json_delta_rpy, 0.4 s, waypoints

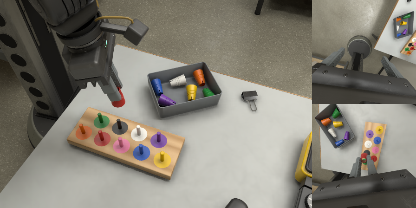R 418 -407 143, 20 8 -98, 26 -97 -3, 18. L 386 -14 325, 0 0 -100, 0 -100 0, 110. Camera 588 -717 536, -17 59 -79, 96 27 -1

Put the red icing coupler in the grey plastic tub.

{"right": {"position": {"x": 89.6, "y": 120.1, "z": -26.8}, "rotation": {"roll": 5.3, "pitch": -0.1, "yaw": 0.0}, "grip": 0.00}, "left": {"position": {"x": 0.7, "y": -0.1, "z": -0.3}}}
